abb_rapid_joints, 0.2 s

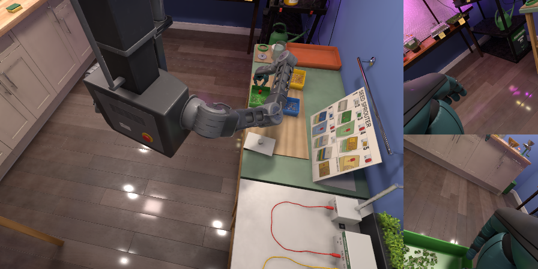R joints 55 31 -34 59 82 -92 -74, 628 -266 882, 0 0 -100, 5 100 0, 6, tips 15 32 124, 16 63 125, 6 43 74, -10 40 66. L joints 3 26 36 119 42 -98 -9, 438 486 930, 3 -8 -100, -100 -3 -3, 96, tips 15 24 117, 21 -116 117, 4 -118 119, -13 -118 115. Torso joints 461. Base. Camera -399 -471 1775, 51 30 -81, 48 -87 -2
T_ROB_R: MoveAbsJ [55.1,31.2,-34.1,59.2,82.2,-91.9,-74.3], vmax, fine, tool0;
T_ROB_R: g_MoveTo 5.5;
T_ROB_R: Set_thumb [15.2,32.4,123.9];
T_ROB_R: Set_index [15.6,62.6,125.2];
T_ROB_R: Set_middle [6.3,43.2,74.5];
T_ROB_R: Set_ring [-10.0,40.2,65.9];
T_ROB_L: MoveAbsJ [2.7,26.5,36.0,119.4,42.4,-97.8,-9.4], vmax, fine, tool0;
T_ROB_L: g_MoveTo 96.0;
T_ROB_L: Set_thumb [15.4,23.6,117.3];
T_ROB_L: Set_index [20.8,-116.5,117.3];
T_ROB_L: Set_middle [3.6,-117.6,118.9];
T_ROB_L: Set_ring [-12.8,-117.7,115.1];
Set_torso [461.1];
Set_base [0.0,0.0,0.0];

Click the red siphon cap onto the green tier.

T_ROB_R: MoveAbsJ [55.1,31.1,-34.1,59.0,82.2,-91.9,-74.3], vmax, fine, tool0;
T_ROB_R: g_MoveTo 6.3;
T_ROB_R: Set_thumb [15.2,31.7,124.2];
T_ROB_R: Set_index [15.5,63.0,125.2];
T_ROB_R: Set_middle [6.2,43.2,74.7];
T_ROB_R: Set_ring [-10.0,40.2,66.6];
T_ROB_L: Set_thumb [15.5,23.8,117.2];
T_ROB_L: Set_middle [3.7,-117.9,118.6];
T_ROB_L: Set_ring [-12.7,-117.8,115.0];
